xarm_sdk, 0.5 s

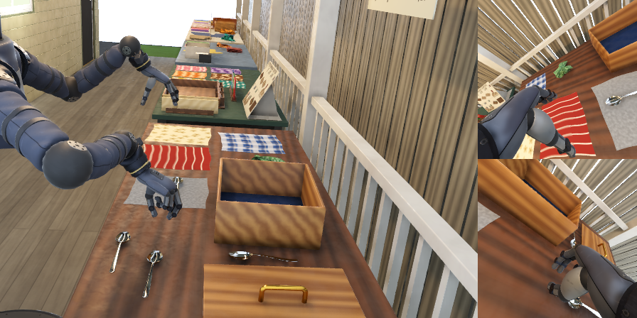R 477 -237 82, 1 0 -100, 95 -33 1, 26, tips 15 26 124, 24 68 126, 7 67 125, -10 40 66, -21 39 59. L 555 302 262, 0 0 -100, -100 0 0, 96, tips 15 12 123, 21 -106 124, 4 -106 125, -13 -107 122, -28 -104 102. Base. Camera 251 -1453 686, 32 89 -33, 95 -31 8
right.set_servo_cartesian([477.1, -237.5, 82.5, 179.7, -0.3, 71.0])
right.set_gripper_position(229)
right.move_thumb(15.2, 26.4, 124.3)
right.move_index(24.0, 67.5, 125.7)
right.move_middle(6.7, 67.0, 125.2)
right.move_ring(-10.0, 40.5, 65.9)
right.move_little(-21.3, 39.1, 59.3)
left.set_servo_cartesian([555.0, 301.8, 262.0, 179.9, -0.1, -90.0])
left.set_gripper_position(850)
left.move_thumb(15.1, 12.0, 123.1)
left.move_index(21.1, -105.7, 124.2)
left.move_middle(4.0, -106.2, 125.3)
left.move_ring(-12.5, -106.9, 121.5)
left.move_little(-28.1, -104.4, 102.2)
base.move(0.0, 0.0, 0.0)

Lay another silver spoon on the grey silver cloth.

right.set_servo_cartesian([441.9, -345.1, 78.4, 179.9, 0.0, 73.1])
right.set_gripper_position(234)
right.move_thumb(15.2, 26.5, 124.3)
right.move_index(24.0, 67.6, 125.7)
right.move_middle(6.7, 67.9, 124.7)
right.move_ring(-10.1, 40.6, 65.0)
right.move_little(-21.0, 39.0, 59.4)
left.set_servo_cartesian([554.9, 301.9, 262.0, 180.0, 0.0, -90.0])
